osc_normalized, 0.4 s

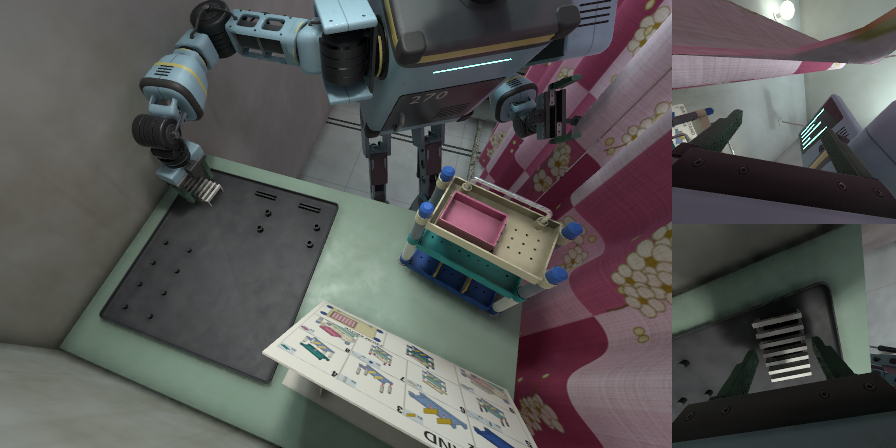R 129 -672 41, -1 1 -100, -80 61 1, 74. L 252 223 224, 55 -24 80, -81 9 58, 110. Base. Camera 682 -383 741, -45 6 -89, 20 98 -3

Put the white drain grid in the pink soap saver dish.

[-0.002, 0.000, -0.010, 0.000, 0.000, 0.000, 0.37, 0.000, 0.000, 0.000, 0.000, 0.000, 0.000, -1.00, 0.000, 0.000, 0.000]
